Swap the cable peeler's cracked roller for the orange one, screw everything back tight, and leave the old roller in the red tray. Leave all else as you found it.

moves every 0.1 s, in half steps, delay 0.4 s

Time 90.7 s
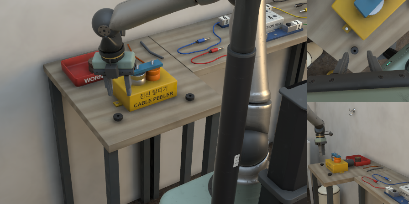C535 R476707551509599506599492490043e553615531

R500504500
hold
hold
R500520500
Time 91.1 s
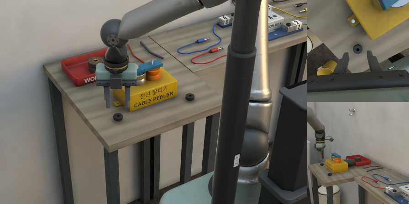C535 R475715549500600500600500503043e556618538

R500538500
R500544502
R500538500
R500526500
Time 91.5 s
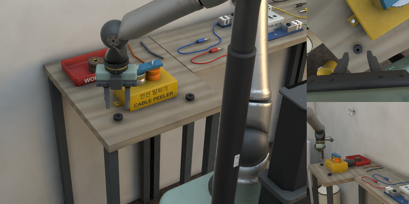C535 R475717549500600500600500502043e555618539

R500514500
R500506500
hold
hold
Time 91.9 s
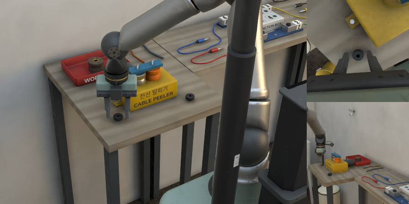C535 R475725549500600500600500502043e553620542

R500500500500500500460
R500500500500500500460
R500500500500500500471
hold
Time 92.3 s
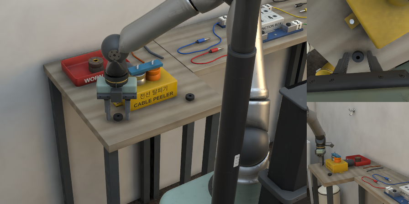C535 R475726549500600500600500502043e552621543

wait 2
R500486500
R501468502500496500500
R504438507500480500500
R506414516500460500500
